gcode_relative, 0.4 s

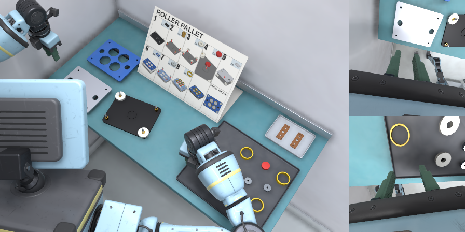R 365 -410 91, 1 1 -100, -31 -95 -1, 53. L 622 159 252, 1 0 -100, -45 -90 -1, 27. Base. Camera -94 -442 1231, 48 11 -87, 19 -98 -2

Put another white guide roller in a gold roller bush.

T1 G91 G1 X-39.4 Y-72.4 Z-14.0 A0.2 B-0.1 C0.1 S52.7
